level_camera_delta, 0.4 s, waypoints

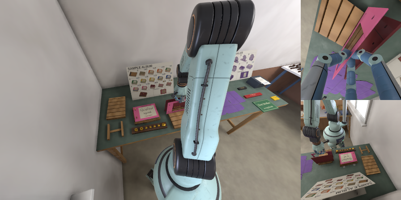R 219 572 483, 12 99 -5, -25 8 97, 0, tips 0 -8 146, 5 4 146, -6 4 145. Base. Head -43 50. Camera 731, 0 76 65, 100 0 0

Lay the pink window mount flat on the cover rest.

R499411502t500514492i486490490m514491490 E501500
